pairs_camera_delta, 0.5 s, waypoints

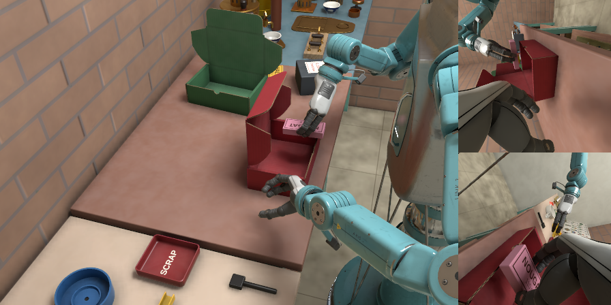R 206 -72 1221, -37 62 69, -29 63 -72, 44, tips 16 16 124, 21 75 125, 4 75 125. L 87 114 1029, -73 34 59, -26 67 -70, 50, tips 15 -14 124, 21 -79 126, 4 -79 125. Base. Camera 849, -5 -77 -64

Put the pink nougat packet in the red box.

R: position x=-45 y=+30 z=-17 rotation rx=-0.1 ry=+1.0 rz=+2.3 grip=-15 thumb thumb_x=-1 thumb_y=+12 thumb_z=-2 index index_x=+0 index_y=-7 index_z=-1 middle middle_x=+0 middle_y=-5 middle_z=-1 | L: position x=+0 y=+0 z=+0 grip=+1 thumb thumb_x=+0 thumb_y=+0 thumb_z=+0 index index_x=+0 index_y=+0 index_z=+0 middle middle_x=+0 middle_y=+0 middle_z=+0
